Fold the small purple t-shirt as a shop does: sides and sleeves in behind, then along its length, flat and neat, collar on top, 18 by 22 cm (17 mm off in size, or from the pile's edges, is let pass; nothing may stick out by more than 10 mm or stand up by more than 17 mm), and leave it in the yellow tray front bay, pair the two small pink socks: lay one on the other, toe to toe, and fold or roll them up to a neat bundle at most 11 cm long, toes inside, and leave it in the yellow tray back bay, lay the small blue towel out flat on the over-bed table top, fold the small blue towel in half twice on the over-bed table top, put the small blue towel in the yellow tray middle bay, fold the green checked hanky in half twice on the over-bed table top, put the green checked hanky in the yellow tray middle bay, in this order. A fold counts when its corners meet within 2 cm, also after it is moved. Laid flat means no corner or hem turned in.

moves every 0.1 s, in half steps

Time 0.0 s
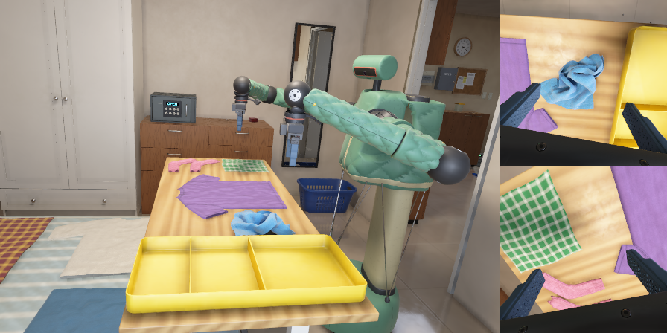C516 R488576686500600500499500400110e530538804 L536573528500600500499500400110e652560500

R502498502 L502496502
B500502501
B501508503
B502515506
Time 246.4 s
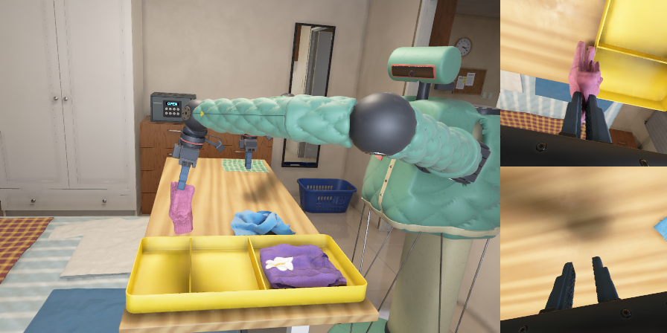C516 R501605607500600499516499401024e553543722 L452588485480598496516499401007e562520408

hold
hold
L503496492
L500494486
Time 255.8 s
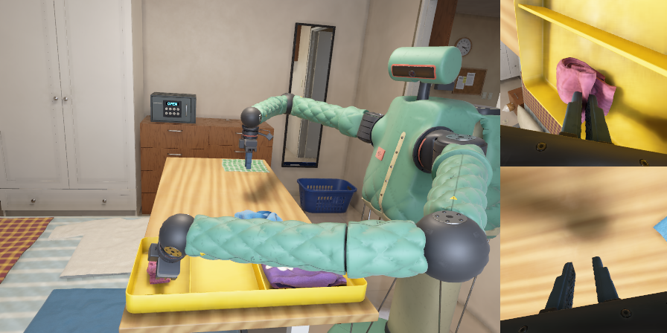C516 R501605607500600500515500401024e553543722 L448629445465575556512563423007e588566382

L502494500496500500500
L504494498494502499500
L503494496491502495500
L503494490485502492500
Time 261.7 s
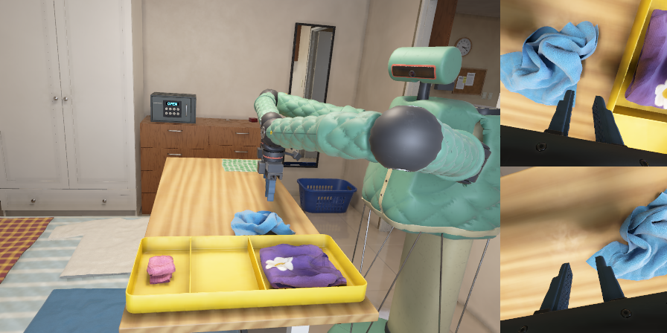C516 R520604567500600500515500401027e526538692 L519602512500600500514500401026e570525399

R481518494500506502500 L476510499500518500500
R475528493500510502500 L466518500500524500500
R473534493500512500500 L460526499500528500500
R471540494500512500500e488522485 L458534501500532502500e474524517
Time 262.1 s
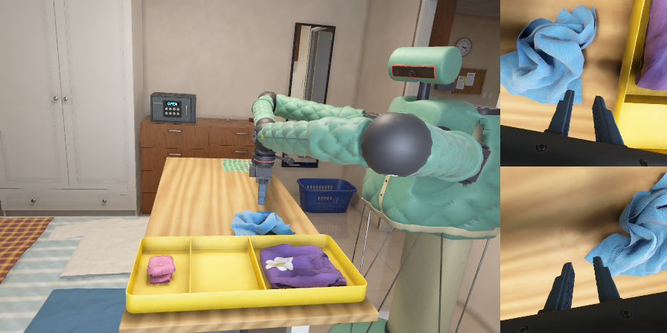C516 R514610566500600500508500400026e524541690 L512607512501600500496500400026e566528401

R473542491500512500500e488520483 L460536501500532502500e472524522
R475542491500512500500 L464538501500532500500e474526519
R477544493500512500500 L466542498500532500500
R477544493498510502500 L468542500500530502500
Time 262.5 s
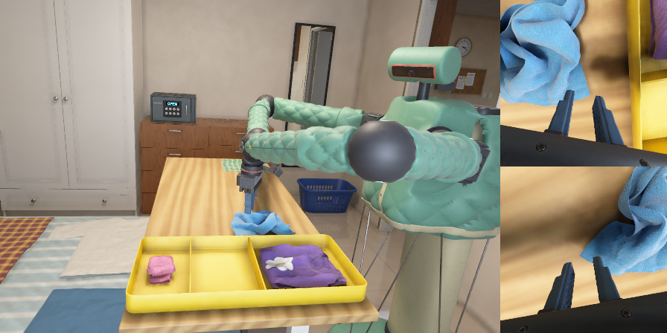C516 R508620564501600501499501400026e522545687 L503616512501600500472500404026e562533404

R481546492498510502500 L468546500500530502500
R487548496500508500500 L472552501500530500500
R494546499 L476558499500528500500
R500542498500502500500 L488558500500516502500e482538514
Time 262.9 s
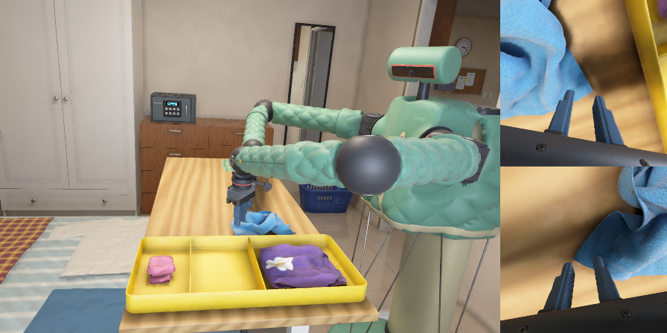C516 R504631563501600500493500400026e521551685 L496628513501600500452501412026e558540407

R502532498 L498550500e487528510
R504520500 L502536500
R502510500 L502522500500500500500
R502502500
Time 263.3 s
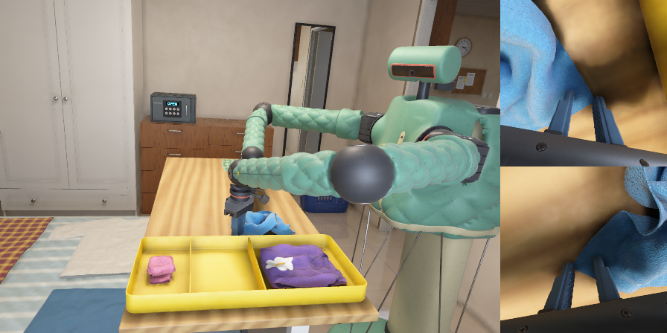C516 R504636563500600500493500400026e520554685 L496637513500600500450500413026e557544408

R502500500 L502500500
hold
hold
R502500500500500500497 L502500500500500500497
hold
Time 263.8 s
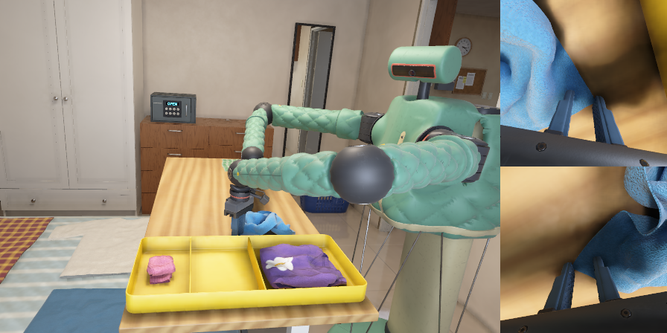C516 R504636563500600500493500400026e521554685 L496637513500600500450500413026e556544408

R502500498 L504500501
R501500496500500500497 L504500503500500500497
R501500496
R501500496500500502497 L504500501500500500497
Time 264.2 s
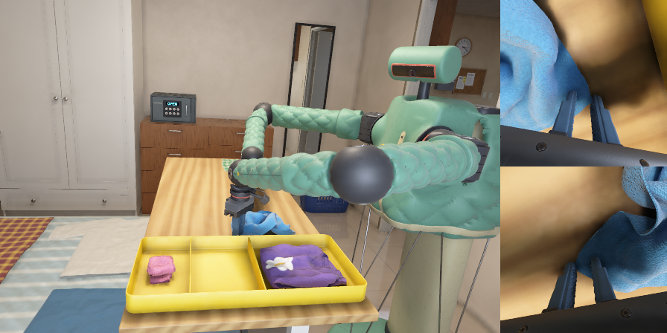C516 R504636562500600500493500400021e520554684 L496637513500600500450500414020e556544408

L504500501
R502500498502500500497 L504500501500500500497
R503500496 L504500503
R503500496500500500497 L504500503500500500497
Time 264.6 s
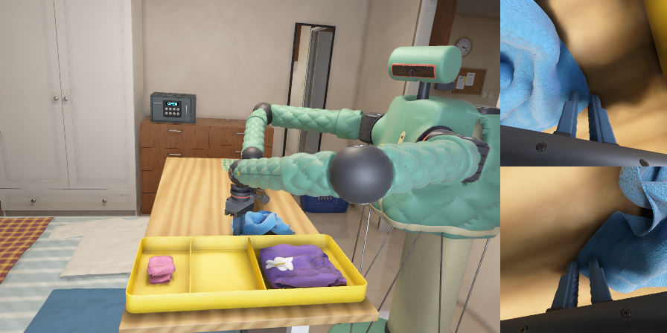C516 R504636562500600501493501400015e520554683 L496637514500600500450500414014e556544409

hold
R502500498500500500497 L504500501500500500497
R501500496 L504500503
R501500496500500500497 L504500503500498500497
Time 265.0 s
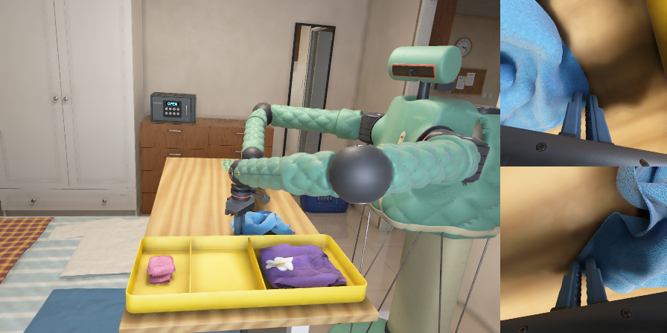C516 R504636561500600500493500400008e519554683 L496637514500600500449500414007e556544409

hold
R502500498500500500497 L504500501500500500500
R501500496
L504500503
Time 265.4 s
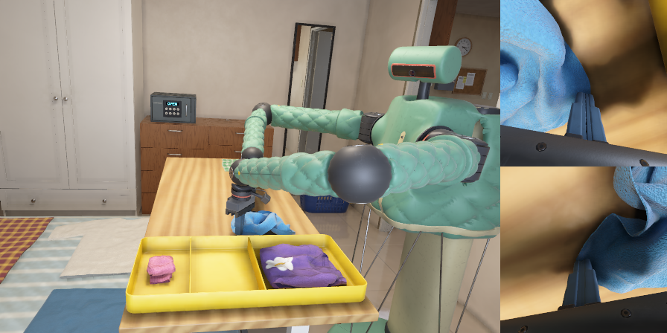C516 R504636560500600500493500400000e519554682 L497637515500600500450500413000e556544409

R504500498
hold
L504500500
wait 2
R502496500 L504496500
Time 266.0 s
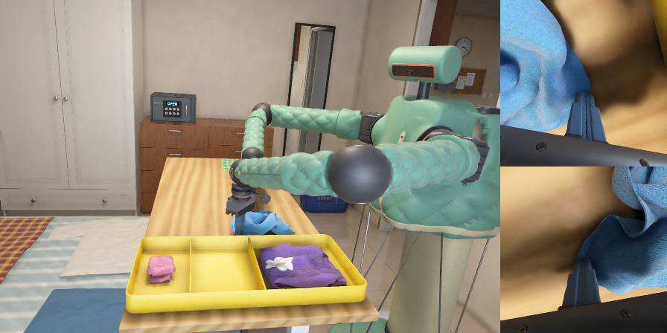C516 R504636560500600500493500400000e519554682 L497637515500600500450500413000e556544409

R502490500500498500500 L506490499
R502478502500494500500 L506480501
R500466504500492500500 L508466501
R501456506500490500500e500478500 L510454501e500478504
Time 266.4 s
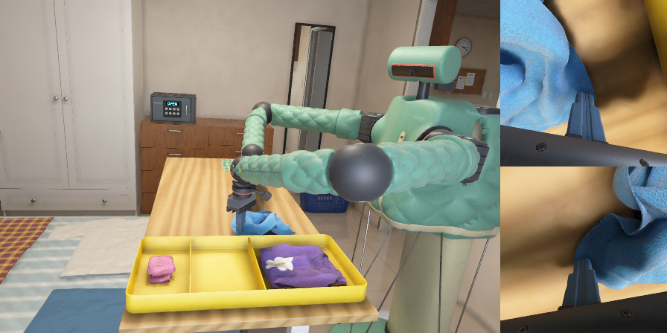C516 R504633561500600500496500400000e520552683 L498633515500600500450500413000e556543408

R503450506500488500500 L510448501e500476504
R500454504500488500500 L508454501
R500464502500490500500 L506464499
R498476500500494500500 L506476499
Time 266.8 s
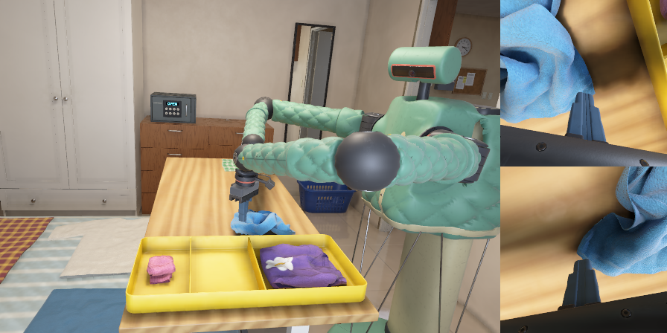C516 R504624562500600500505500400000e521547685 L499624515500600500450500413000e558537408

R500484500500496500500 L504484501
hold
hold
L502496500
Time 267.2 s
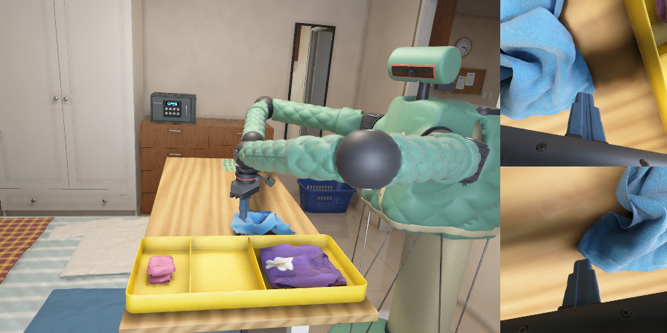C516 R503622562500600500507500400000e521546685 L499622515500600500450500413000e558537407

hold
R502498500500500500540 L502496500500500500540
R502498500500500500540 L502498500500502500540
R502498498500502500540 L502498500500506500539
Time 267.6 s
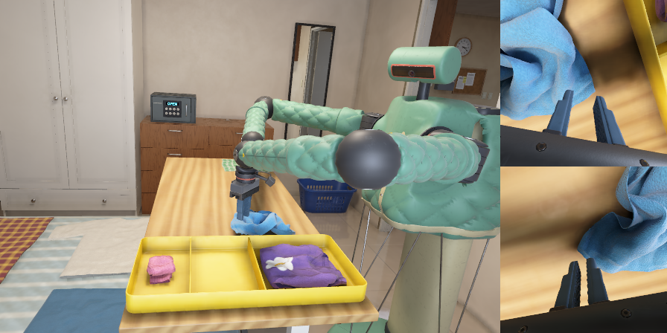C516 R503622562500600500507500400021e521546685 L499622515500600500449500414039e558537407

R503502496500504500535 L502498498500514500500
R503504496500504500500 L502500498500520500500
R503508496500506500500 L500502498500526500500
R503512494500508500500 L500504498500532500500e493508507
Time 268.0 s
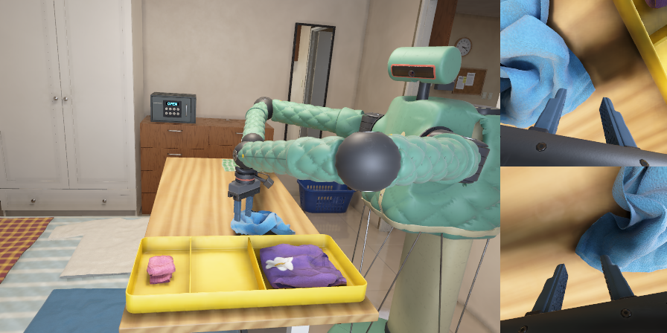C516 R504624561500600500502500400045e520547684 L499623515501600500435501424045e558538407

R503516494500508500500 L500506498500534500500
R503518494500508500500 L500506498500536502500
R501518496500508502500 L502508500500536502500
R502520498500506502500 L502510500500534500500
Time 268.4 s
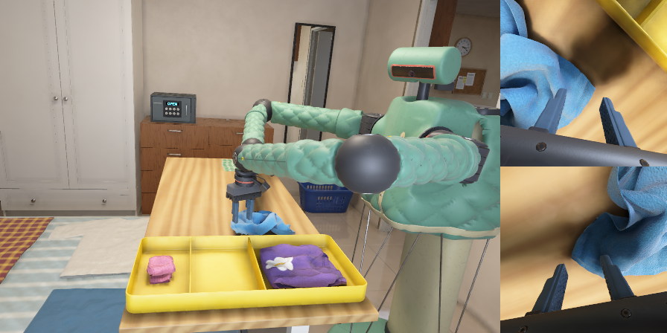C516 R504628560500600500496500400045e519549683 L499625515500600500417500444045e558539407

R504522498500504500500 L500510500500534500500e493512505
R502522498500504500500 L500510500500534500500e489510511
R502522500 L500514500500536500500e491516507
R502522500 L500520500500534500500e491520507
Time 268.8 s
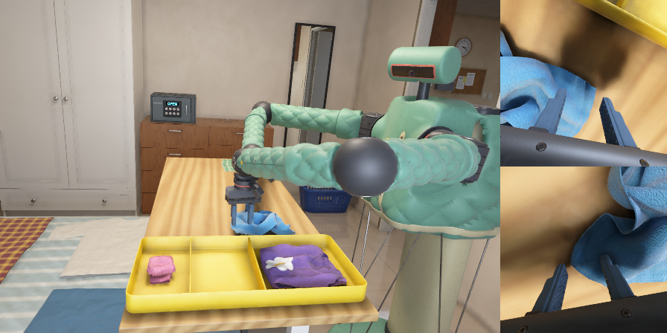C516 R504634559500600500494500400045e519552682 L498628515501600500405501468045e557540408

R502516500 L502532500500522500500e489524509
R502514500 L502544500500512500500
R502506500 L502536500
R502504500 L502524500
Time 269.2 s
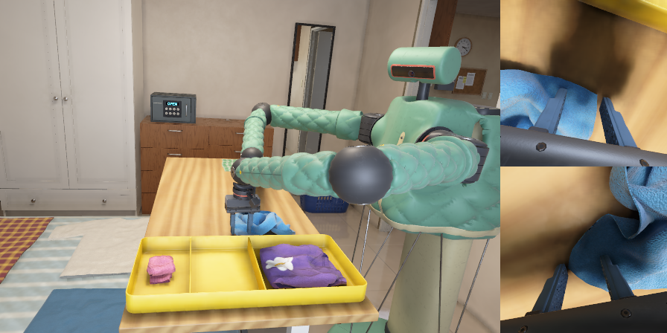C516 R504637559500600500494500400045e519554681 L498636515501600500403501476045e556544408

L502510500
L502502500500500502497
L502502500500500502490
L502502500500500500490
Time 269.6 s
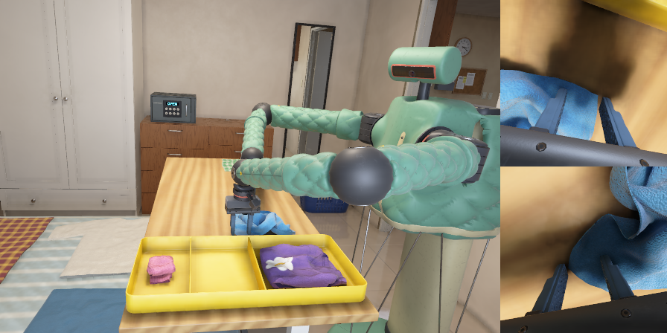C516 R504637559499600500494500400045e519554682 L498637515500600500403500476036e556545408

hold
L502502500500500500509
hold
hold
R502500500502500500497 L504502500500500502497
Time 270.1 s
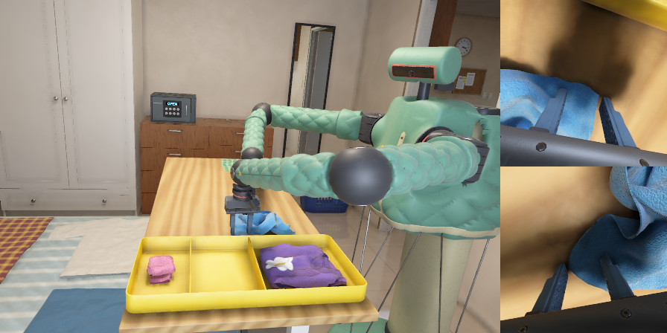C516 R504637559500600500494500400045e519554682 L498637515501600500403501476044e556545409

hold
R502502498
R502502498500500500497 L504502500500498500497
hold
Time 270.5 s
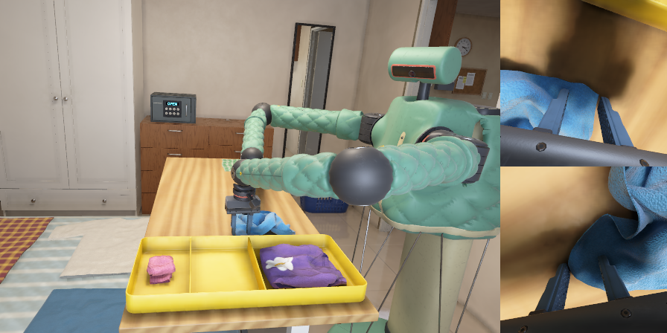C516 R504637559500600500494500400039e519554681 L498637515501600500403501476040e556545409

R502500502502500500497 L502502500500500502497
hold
R502502500502500500497 L502502500500500502497
hold
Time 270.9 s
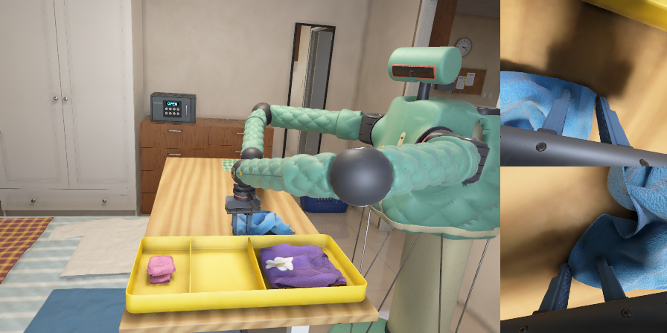C516 R504637559500600500494500400034e518554681 L498637515500600500403500476034e556545408

R502502502500500500497 L502502500500500500497
hold
R502500502502500500497 L502502500500500502497
hold
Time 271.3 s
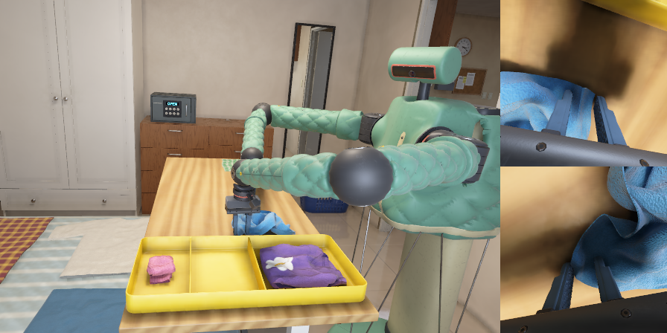C516 R504637559500600500494500400028e519554681 L498637515501600501403501476029e556545408

R502502500500500500497 L502502498500498500497
hold
R502500502502500500497 L502502500498500502497
hold
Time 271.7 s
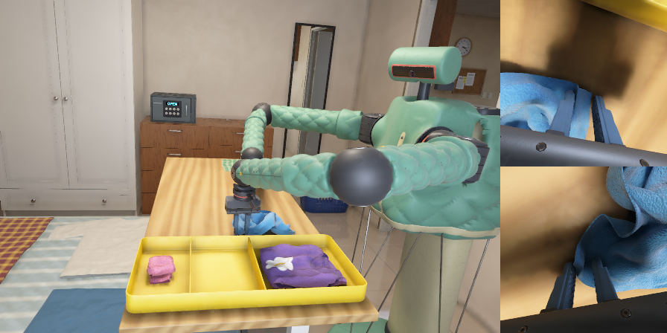C516 R504637559500600500494500400023e519554681 L498637515500600500403500476024e556545409

R502502500500500500497 L502502500500500500497
hold
R502502500500500500497 L500502500500500502497
hold
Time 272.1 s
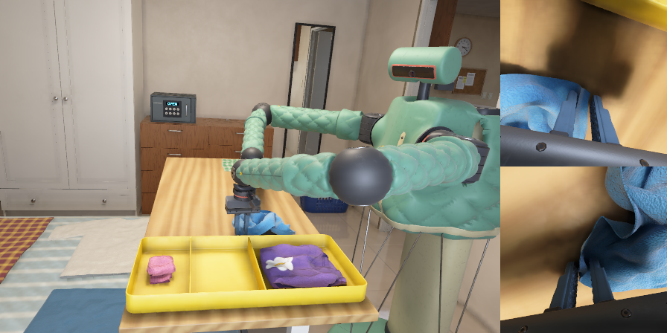C516 R504637559500600499494499400017e519554681 L498637515500600500403500476019e556545409

R502500502502500500497 L502502500500500500497
hold
R500502500500500500497 L502502500500498502497
hold
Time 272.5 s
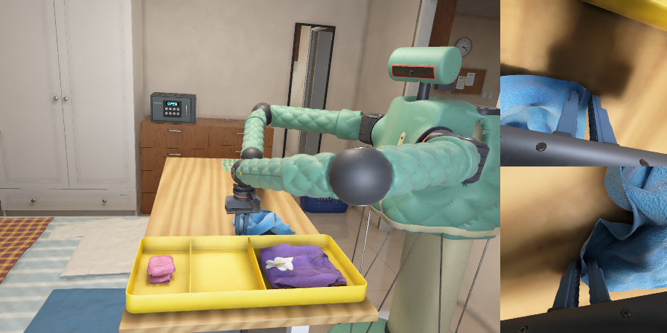C516 R504637559500600500494500400012e519554681 L498637515500600500403500476015e556545409

R502502502502500500497 L502502500500500500497
hold
R502502500500500500497 L502502500500500500497
hold
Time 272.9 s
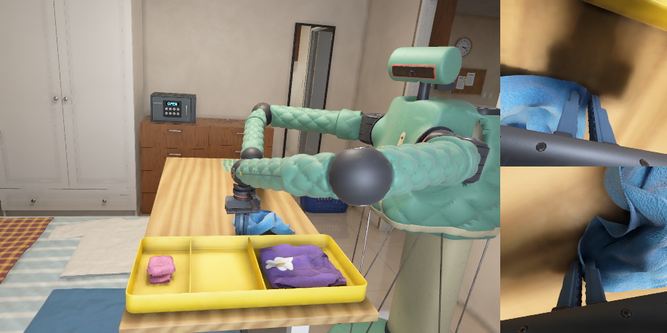C516 R504637559500600500495500400006e519554681 L498637515501600500403501476014e556545409

R502502500500500500497
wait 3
L504502500
R502502498500500500507
L506502499
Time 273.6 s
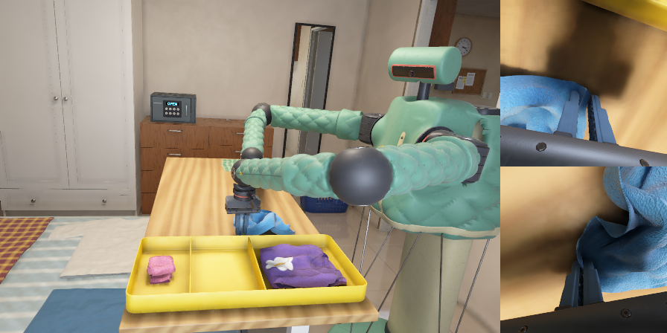C516 R504637559500600500495500400003e519554681 L498637515501600500403500476014e556545409

R501502496
L506502501
R501502496 L506502501
R501502496 L508502501
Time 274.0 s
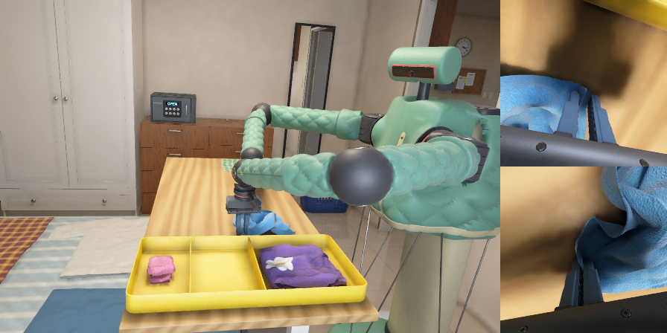C516 R504637558500600500495500400003e518554681 L499637515500600500403500476014e556545409

R501502496
R501502496e492498487 L506502499
R501502496e494500487 L506502499
R501502494 L506502499
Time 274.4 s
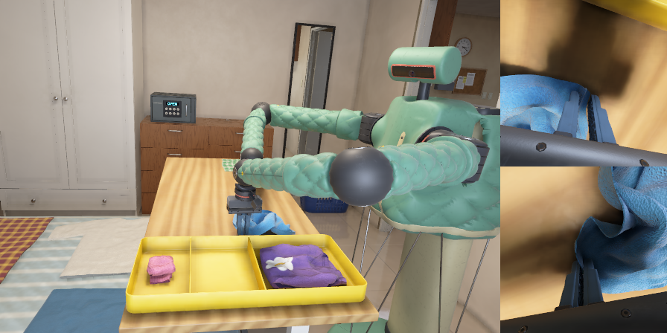C516 R504637558500600500495500400003e518553680 L500637515500600500403500476014e556545408

L506502501
R501502496 L506502501
L506502501
R501502496 L506502499
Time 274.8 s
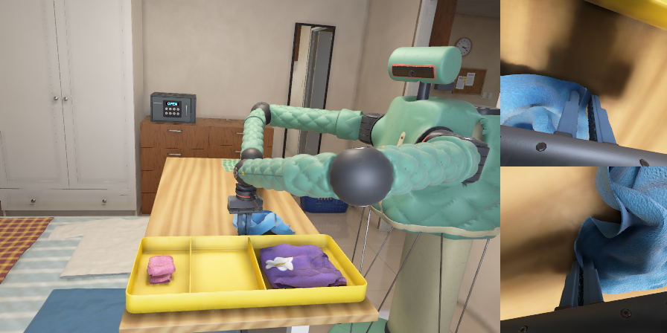C516 R504637557500600500495500400003e517553679 L500637515500600500403500476014e556545408

L508502499
R503502496
R503502496 L506502501
R501502496 L506502501
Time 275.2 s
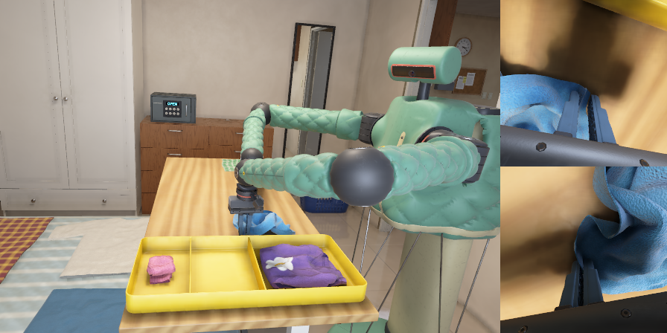C516 R504637556500600500495500400003e517553678 L501637515500600500403500476014e557545408

R501502496 L508502501
R501502496
R501502496 L506502501
R503502496 L506502501
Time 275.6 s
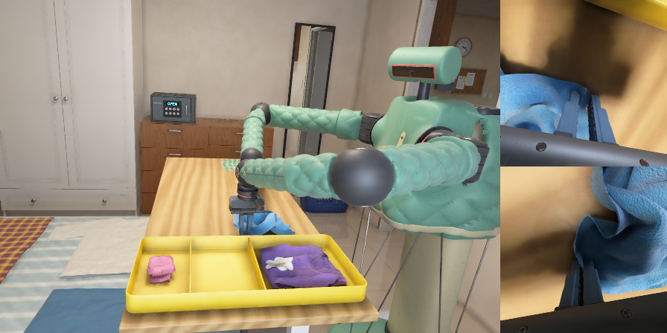C516 R503637556500600500494500400003e517554678 L502637516500600500403500476014e557545408

R503502496 L506502501
R503502496 L506502501
R501502496 L508502501
R501502496
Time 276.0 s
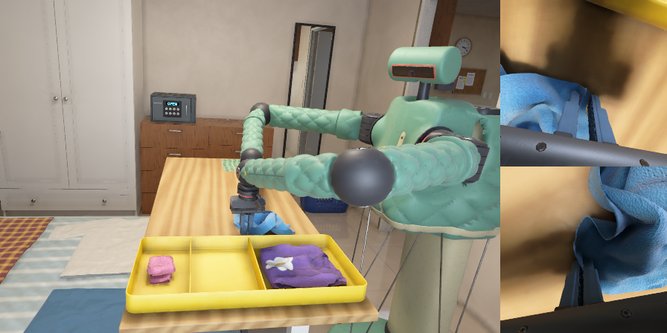C516 R503637555500600500494500400003e517554677 L503637516500600500403500476014e557545408

R501502496 L506502499
R503502496 L506502499e495502507
hold
L504502501
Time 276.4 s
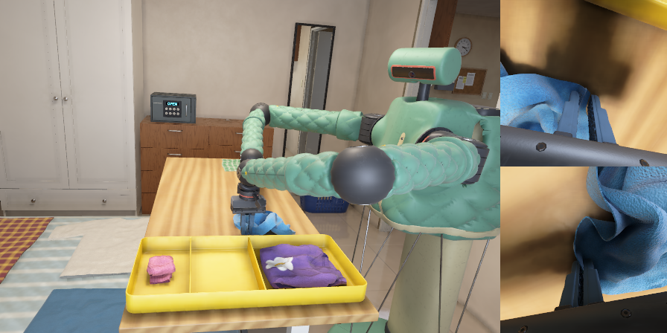C516 R503637555500600500494500400003e516554677 L503637516500600500403500476014e557545408

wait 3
R502502498500500500505 L502502500500500500496
L502502500500500500505
hold
L502502500500498502505
hold
